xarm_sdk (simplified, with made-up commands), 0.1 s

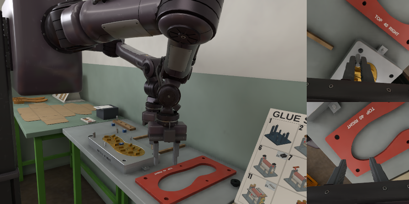R 309 -303 94, 0 0 -100, 86 -51 0, 48. L 392 -135 89, 0 0 -100, -87 -49 0, 11. Base. Camera -118 -775 399, 61 77 -19, 79 -61 3
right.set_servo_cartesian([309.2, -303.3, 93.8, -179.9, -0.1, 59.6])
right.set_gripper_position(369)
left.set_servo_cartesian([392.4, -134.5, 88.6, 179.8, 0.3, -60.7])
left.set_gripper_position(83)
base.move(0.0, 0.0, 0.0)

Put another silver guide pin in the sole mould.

right.set_servo_cartesian([309.2, -303.0, 93.8, -179.9, 0.0, 59.6])
left.set_servo_cartesian([389.4, -144.0, 87.7, 179.8, 0.0, -60.6])
left.set_gripper_position(0)
base.move(0.1, -0.1, 0.0)
